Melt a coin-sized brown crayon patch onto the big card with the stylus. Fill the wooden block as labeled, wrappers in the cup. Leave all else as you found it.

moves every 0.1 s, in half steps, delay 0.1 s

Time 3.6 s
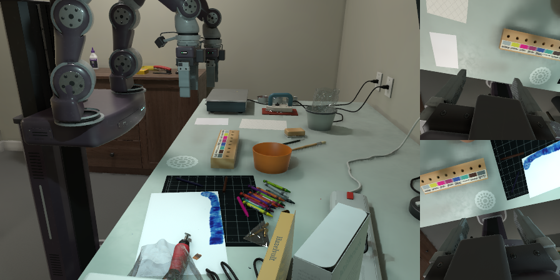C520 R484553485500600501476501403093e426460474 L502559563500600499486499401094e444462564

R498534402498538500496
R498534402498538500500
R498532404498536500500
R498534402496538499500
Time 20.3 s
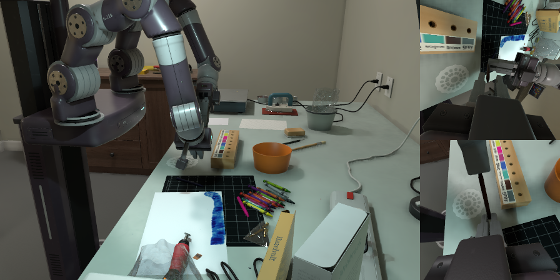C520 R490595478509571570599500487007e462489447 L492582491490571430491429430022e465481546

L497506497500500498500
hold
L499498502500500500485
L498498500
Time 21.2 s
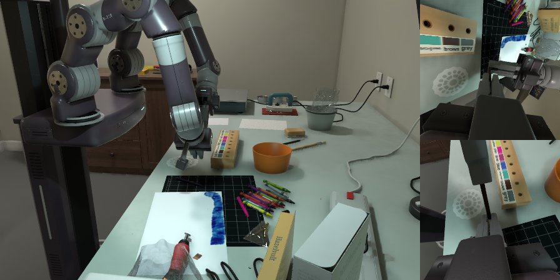C520 R490595478509571570599500487014e462489447 L492583490490571430490430430007e465482545

hold
R499498496500502500505 L499496504
R495494481500502502500 L500486516
R494490465499504504504 L502476526
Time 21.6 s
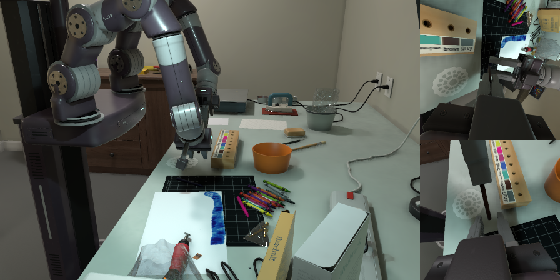C520 R490595477510571570599500486030e462489445 L492582491490571430490430430007e464481546

R494492458496512511500 L500480518
R494496458496518519504 L498492507
R497498462495524524500
R497500464494526526504
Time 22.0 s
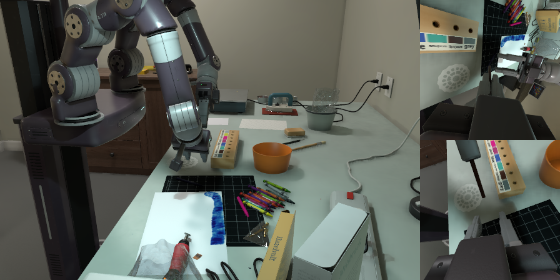C520 R489593468509573568597510476038e459488441 L493579494490571430490430430007e463479548

R496500464493526524500
R496498464493526524504
R496498466493528524500
R498498466493528524504
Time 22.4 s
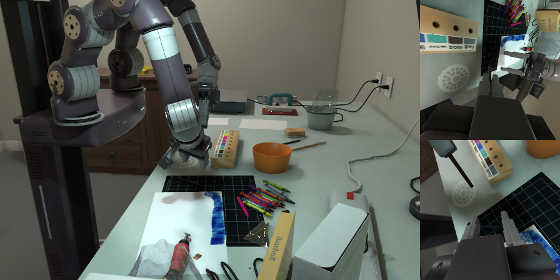C520 R489593461509577564588524459046e458487439 L493579494490571430490430430007e463479548

R497498464493528522500
R497498464493528522504
R496500464493528522500
R496500464493530522504
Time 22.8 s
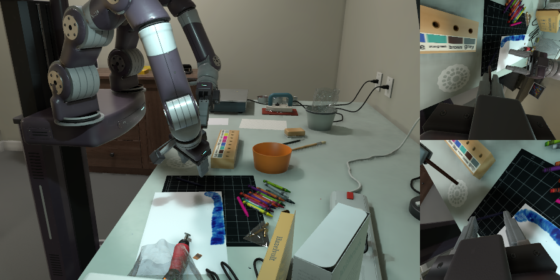C520 R488593451508581558569537438054e456486437 L493579493490571430490430430007e463479548

R496498464493530520500
R496498464493530520504
R498498466493530520500
R498498466492532518503
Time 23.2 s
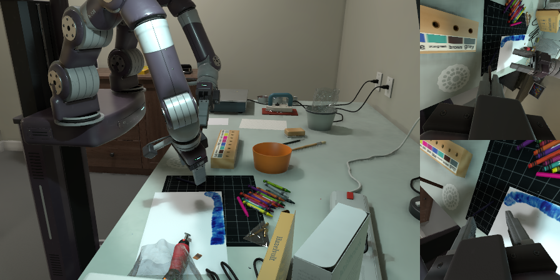C520 R488593444507585552549543424062e455485435 L493579493490571430490430430007e463479548

R497498464492532518500
R496498464494532516504
R496498464494532516500
R496498464494532516504
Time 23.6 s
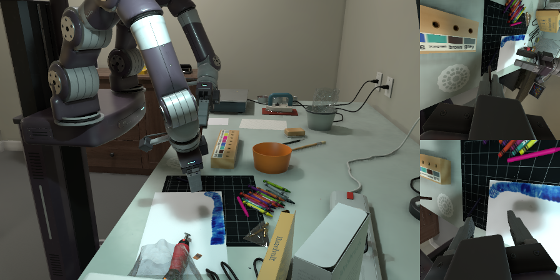C520 R487593435508589546520543412069e453484433 L493579493490571430490430430007e463479548

R498498466494532516500
R498498466492532516500
R496498464492532516500
R496498464494532516500
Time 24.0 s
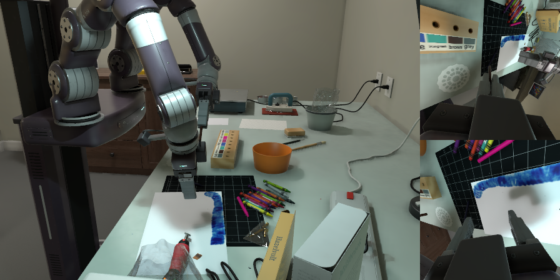C520 R487593427507592539493540409073e452484431 L493579493490571430490430430007e463479548

R497498464493532514500
R497498464493534514503
R496498464491534514500
R496498466491532513500
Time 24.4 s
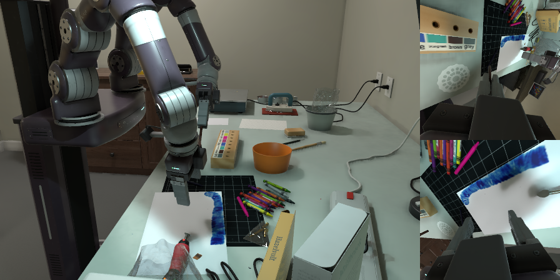C520 R486593419506594534466534412076e451485429 L493579493490571430490430430007e463479548

R496496464493534512500
R496496464493534512500
R496498464493534512500
R497498464491534513500 L499498496
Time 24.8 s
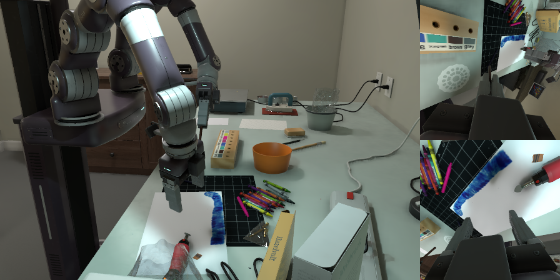C520 R486593411505596528444526421076e451485428 L493579493490571430490430430007e463479548

R497498464490534511500 L497496462
R496498466492534510500 L496496423
R496498464492536508500 L493496403
R495498462492536508500 L493494401
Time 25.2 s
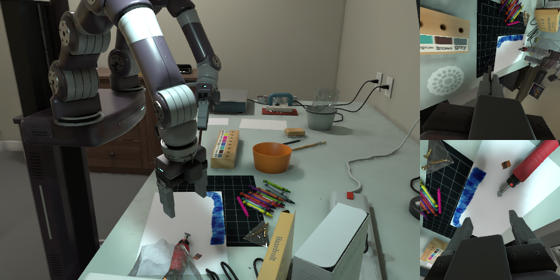C520 R485593402503598521422515440076e450487425 L492579482490571431490430429007e463481541

R497496464492536508500 L494494405
R498496466491534506500 L496494406
R496496466489534507500 L495496402498500500500
R496496464489536507500 L495494402
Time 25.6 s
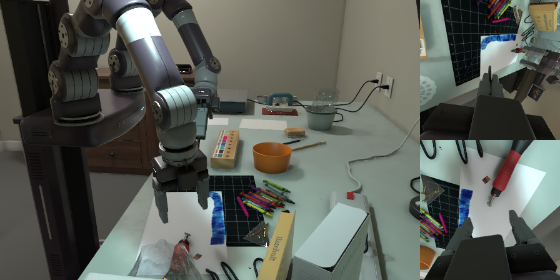C520 R485593395502599515409508459076e450488424 L491579464490571431490430429007e462483532

R496496464491536504500 L493494403
R497496464491536504500 L494494405
R496496464491536504500 L496494404
R496496466490534502500 L496494404
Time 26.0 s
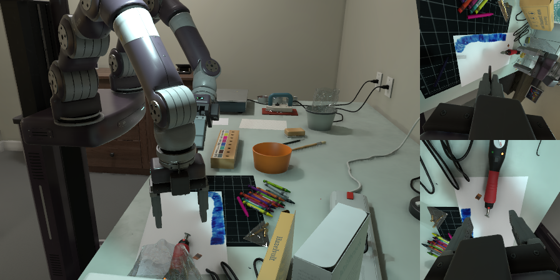C520 R484592386501600507401502489076e450490422 L490579440490571431490430429007e462491518

R496496466490534502500 L494494405
R496496466490534502500 L495494411
R497498480494520501500 L497494445
hold
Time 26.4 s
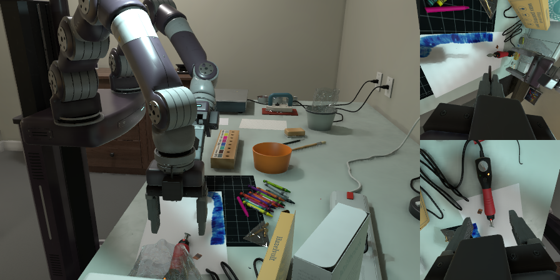C520 R483592378500600500401500514076e450491420 L489578420490571431490430429007e461499508

L498496500
L499496502
hold
hold
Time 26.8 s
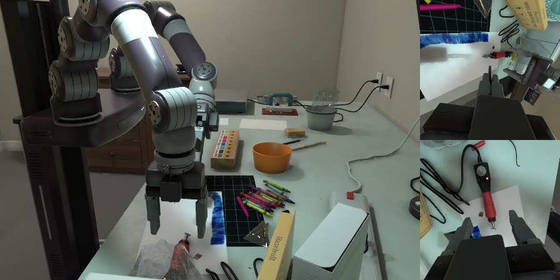C520 R484592378500600500401500514076e450491420 L489578419490571430490429430007e461499508

R498522500500500500473
R498544499500500500470 L499498502
R498550500
R499544502
